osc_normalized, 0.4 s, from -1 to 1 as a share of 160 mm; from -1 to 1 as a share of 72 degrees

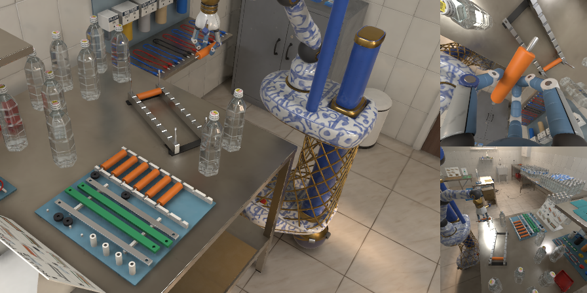R 295 455 355, 0 1 -100, 100 1 0, 18, tips 0 -27 147, 6 10 141, -6 10 141. Base. Camera -557 1697 1200, 38 -65 -66, -81 -58 9

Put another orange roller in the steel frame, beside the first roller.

[0.000, 0.000, 0.000, 0.000, 0.000, 0.000, 0.96, 0.000, 0.000, 0.000, 0.000, 0.000, 0.000, 0.000, 0.000, 0.000, 0.305, 0.020, 0.000]
